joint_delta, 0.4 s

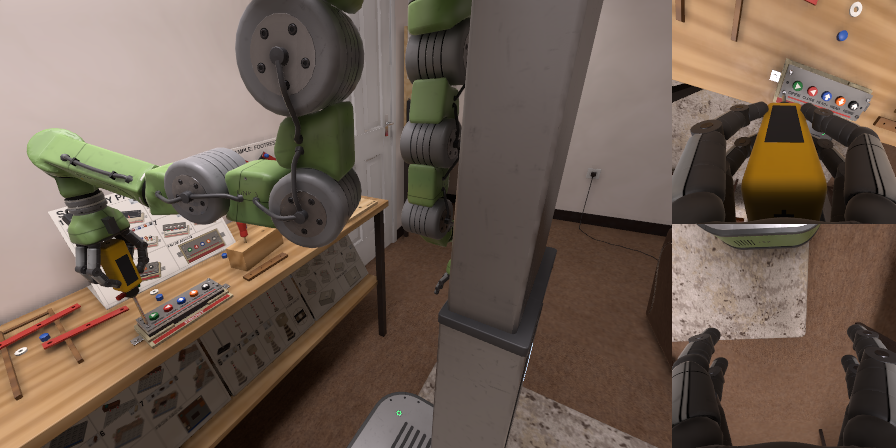R joints 94 -12 -2 80 158 77 65, 66 -422 610, 0 -1 -100, 100 -1 0, 126, tips 18 -74 147, 18 74 147, -18 74 147, -18 -74 147. L joints 20 2 82 22 130 134 -143, 532 364 1002, 0 -1 -100, 30 -95 1, 32, tips 18 24 146, 18 -24 146, -18 -25 145, -18 26 145. Torso joints 760. Base. Camera -181 475 1330, 60 -68 -43, -78 -62 -9

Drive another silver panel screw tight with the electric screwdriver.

R501501499498501499500500i500500500m500500500r500500500 L466471538504482525503485t499475490i503535484m503537482r503462482 B500500500
